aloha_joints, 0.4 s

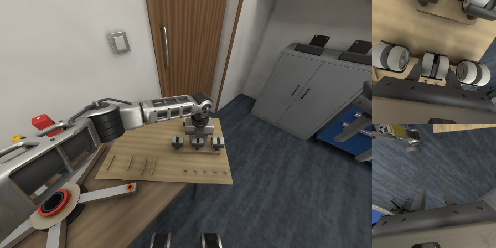R joints 102 93 -77 131 -73 109 -56, 271 -359 302, 0 0 -100, 99 11 0, 37. L joints 72 0 -89 65 -104 85 64, 453 -52 63, -6 0 -100, -4 -100 0, 49. Torso joints 431. Base. Head 0 46. Camera 121 0 525, 69 0 -72, 0 -100 0
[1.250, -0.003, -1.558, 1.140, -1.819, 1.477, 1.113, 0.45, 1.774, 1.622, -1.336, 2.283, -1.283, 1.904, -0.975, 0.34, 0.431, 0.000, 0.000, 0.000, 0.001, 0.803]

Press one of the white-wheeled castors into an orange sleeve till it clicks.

[1.346, 0.091, -1.488, 1.307, -1.743, 1.593, 1.202, 0.36, 1.774, 1.622, -1.336, 2.283, -1.282, 1.905, -0.974, 0.34, 0.431, 0.000, 0.000, 0.000, 0.001, 0.803]
